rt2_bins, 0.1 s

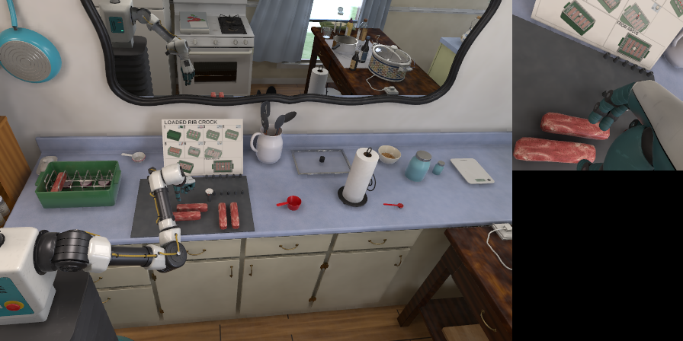R 469 -462 168, -9 4 -100, 93 -36 -10, 42, tips 15 18 124, 24 75 126, 6 75 125, -10 41 66, -22 39 59. Base. Camera -645 -574 1312, 73 -14 -66, -12 -99 7

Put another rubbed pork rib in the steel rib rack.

0 127 122 128 129 127 119 144 128 128 128 128 128 128 128 128 128 128 128 128 128 128 128 128 128 128
